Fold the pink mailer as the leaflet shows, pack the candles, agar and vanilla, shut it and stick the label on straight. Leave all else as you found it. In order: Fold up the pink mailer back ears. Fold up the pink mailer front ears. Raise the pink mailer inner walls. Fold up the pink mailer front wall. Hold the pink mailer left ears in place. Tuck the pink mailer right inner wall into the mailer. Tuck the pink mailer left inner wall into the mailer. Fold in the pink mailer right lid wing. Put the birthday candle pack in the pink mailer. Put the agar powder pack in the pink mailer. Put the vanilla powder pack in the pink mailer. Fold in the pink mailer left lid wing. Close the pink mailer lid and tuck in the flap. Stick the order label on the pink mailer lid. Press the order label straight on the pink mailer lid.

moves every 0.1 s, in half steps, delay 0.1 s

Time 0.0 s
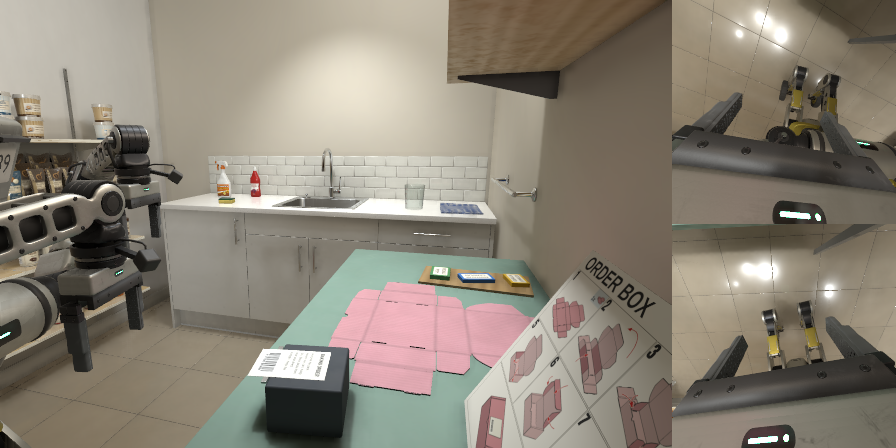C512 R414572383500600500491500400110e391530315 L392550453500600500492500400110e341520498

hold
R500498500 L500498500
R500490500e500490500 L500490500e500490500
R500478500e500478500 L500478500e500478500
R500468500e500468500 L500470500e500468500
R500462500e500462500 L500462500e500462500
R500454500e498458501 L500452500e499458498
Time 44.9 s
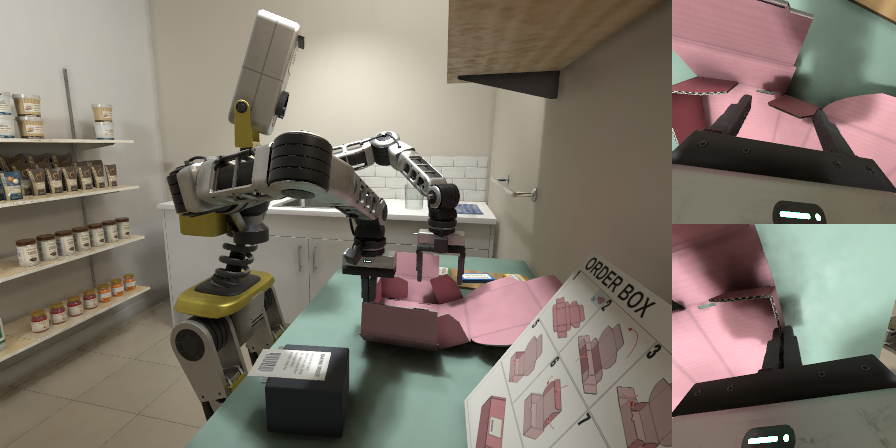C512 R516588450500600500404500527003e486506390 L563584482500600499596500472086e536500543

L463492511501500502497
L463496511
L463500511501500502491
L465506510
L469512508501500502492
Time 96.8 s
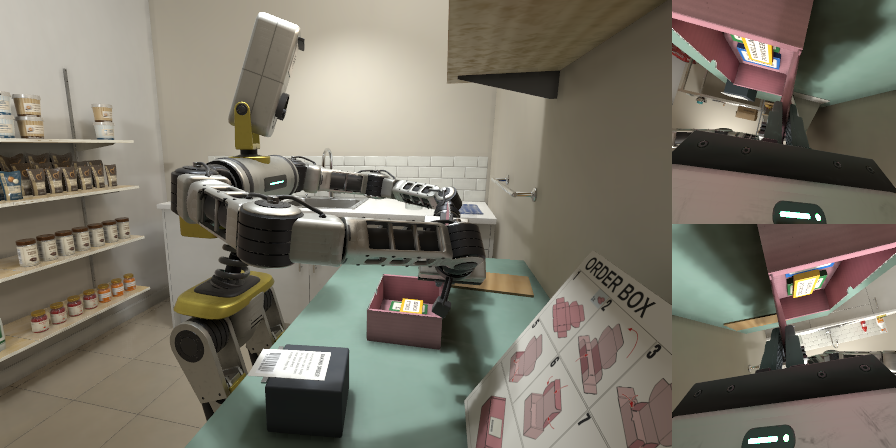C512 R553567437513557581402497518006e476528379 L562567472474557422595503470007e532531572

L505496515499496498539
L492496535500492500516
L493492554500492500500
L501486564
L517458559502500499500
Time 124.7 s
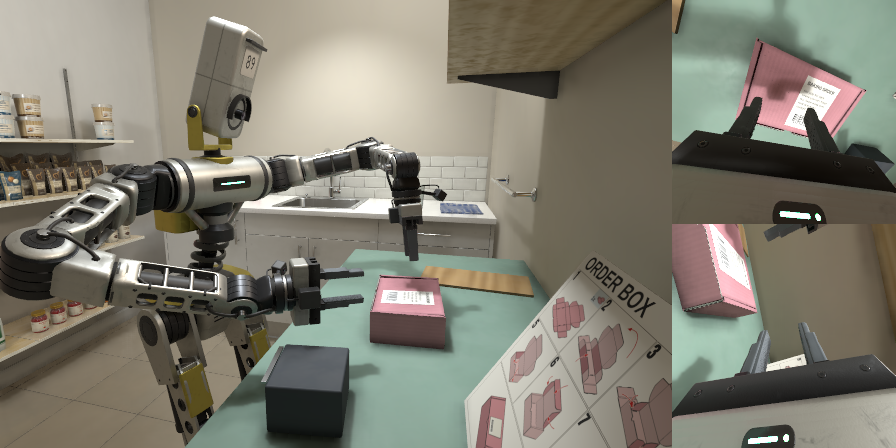C512 R510562419597500525500400500040e393539381 L543564475509599488498488401060e525506553

L483488614487480502500
L490494571494488501500
L495498527
hold
hold
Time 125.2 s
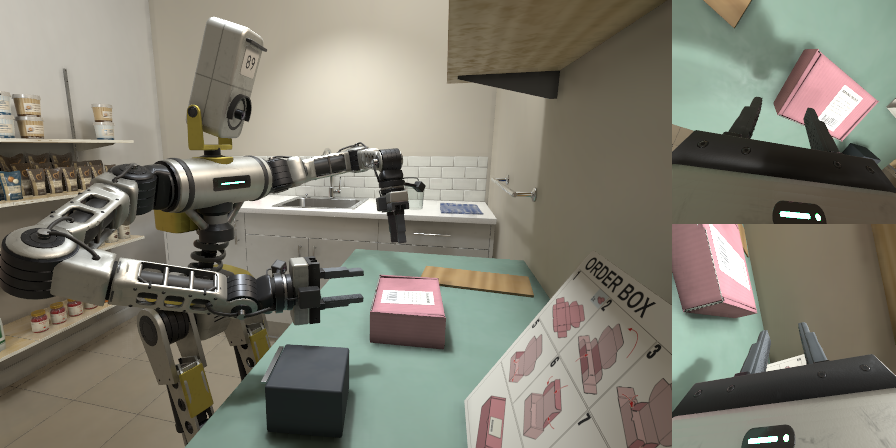C512 R510562419597500525500400500040e393539381 L540562498511597480512479403060e518510579

hold
hold
L502502499
hold
hold
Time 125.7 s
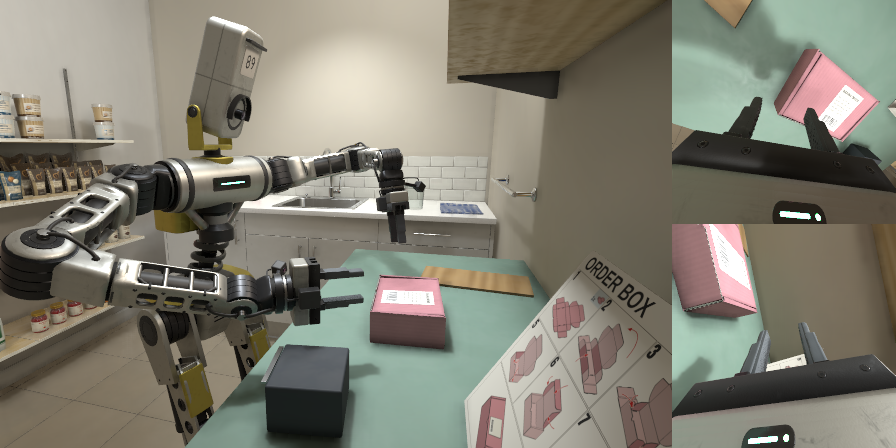C512 R510562419597500525500400500040e393539381 L540562497511597480512479403060e518510579

hold
hold
hold
hold
hold
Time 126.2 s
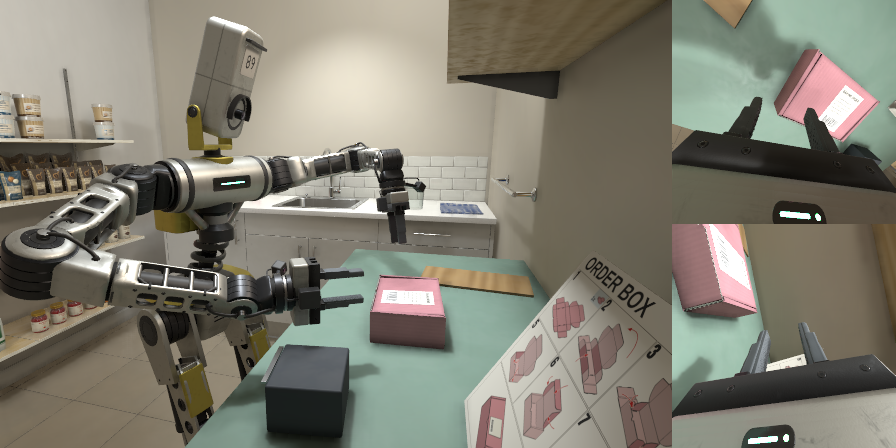C512 R510562419597500525500400500040e393539381 L540562497511598481512479403060e518510579

hold
hold
hold
hold
hold
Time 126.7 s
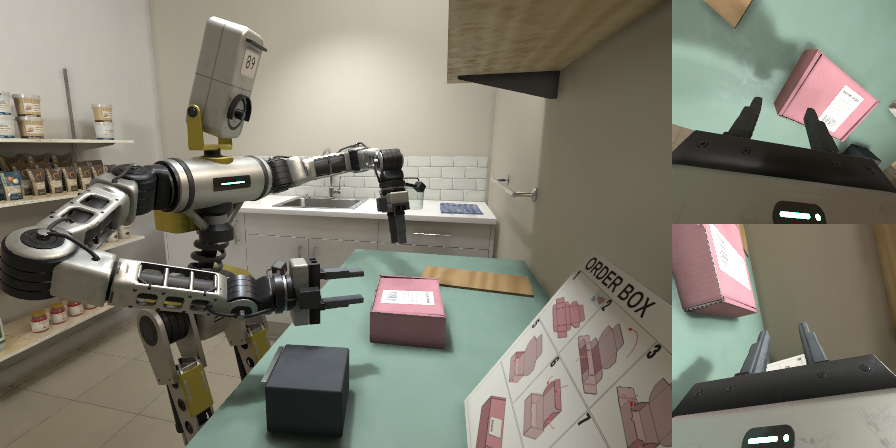C512 R510562419597500525500400500040e393539381 L540562497511598481512479403060e518510579

done
